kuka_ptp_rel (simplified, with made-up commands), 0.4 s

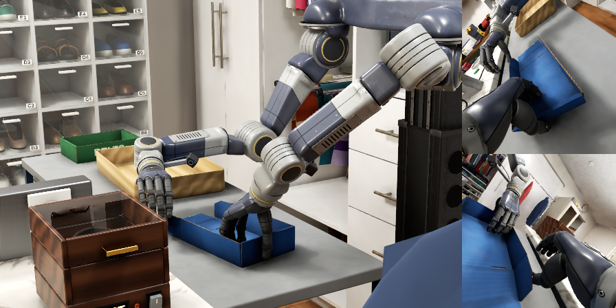R joints 8 43 -12 45 84 -73 -88, 619 -24 915, 18 60 -78, 23 74 63, 50, tips 15 14 124, 21 79 125, 4 79 125, -12 80 122, -28 82 109. L joints 37 98 -132 79 -24 34 101, 502 153 878, -1 3 -100, -23 97 4, 60, tips 15 -8 124, 21 -82 126, 4 -84 125, -13 -86 122, -27 -88 109. Torso joints 606. Base. Camera 1221 1447 1466, -45 -86 -25, -88 47 -2

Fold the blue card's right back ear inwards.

R: PTP_REL {A1 -0.08, A2 -1.17, A3 -1.41, A4 0.87, A5 1.53, A6 -10.62, A7 -3.23}
R: GRIP(51.0)
R: SET_thumb({thumb_x 0.4, thumb_y -1.6, thumb_z -0.7})
R: SET_index({index_x 0.1, index_y 1.4, index_z 0.2})
R: SET_middle({middle_x 0.0, middle_y 1.1, middle_z 0.0})
R: SET_ring({ring_x -1.0, ring_y 1.2, ring_z 0.0})
L: PTP_REL {A1 0.00, A2 -0.09, A3 0.02, A4 -0.16, A5 0.02, A6 0.12, A7 -0.07}
L: GRIP(66.5)
L: SET_index({index_x 0.1, index_y -2.5, index_z -0.4})
L: SET_middle({middle_x 0.2, middle_y -0.9, middle_z -0.1})
